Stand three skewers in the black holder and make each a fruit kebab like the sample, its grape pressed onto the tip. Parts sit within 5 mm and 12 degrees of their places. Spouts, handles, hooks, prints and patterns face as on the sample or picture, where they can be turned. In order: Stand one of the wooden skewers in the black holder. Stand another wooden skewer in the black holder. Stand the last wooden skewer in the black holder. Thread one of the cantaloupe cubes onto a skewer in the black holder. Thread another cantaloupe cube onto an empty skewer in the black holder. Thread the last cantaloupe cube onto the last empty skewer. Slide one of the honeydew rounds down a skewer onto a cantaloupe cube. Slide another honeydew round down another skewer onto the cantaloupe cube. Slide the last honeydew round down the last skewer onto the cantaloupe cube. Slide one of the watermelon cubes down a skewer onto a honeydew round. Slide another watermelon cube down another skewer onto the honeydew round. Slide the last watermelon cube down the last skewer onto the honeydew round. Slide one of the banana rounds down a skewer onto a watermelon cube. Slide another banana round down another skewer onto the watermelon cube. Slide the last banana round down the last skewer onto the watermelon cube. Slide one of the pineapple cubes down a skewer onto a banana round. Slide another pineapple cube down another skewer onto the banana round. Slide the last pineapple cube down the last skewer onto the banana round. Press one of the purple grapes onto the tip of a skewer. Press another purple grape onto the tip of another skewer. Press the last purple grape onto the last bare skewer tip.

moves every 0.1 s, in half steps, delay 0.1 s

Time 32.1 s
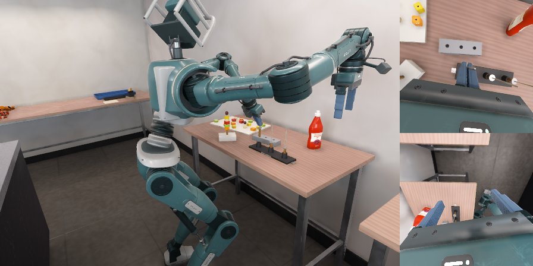C520 R611556428499600500430500429110e551522388 L572598538544587524550499414002e532520592

L463504460499496502500
L464508462
L476506473
L486502485
L494500494500500500500
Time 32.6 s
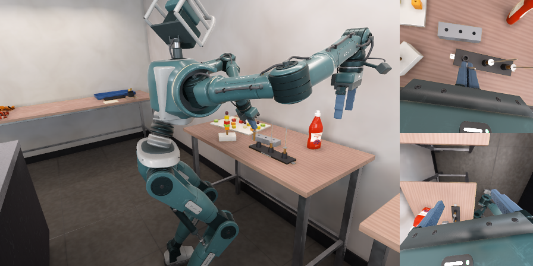C520 R611556428499600500430500429110e551522388 L564599529542587525552499415002e536521584

hold
hold
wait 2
L505502504
L512502508
L524502515
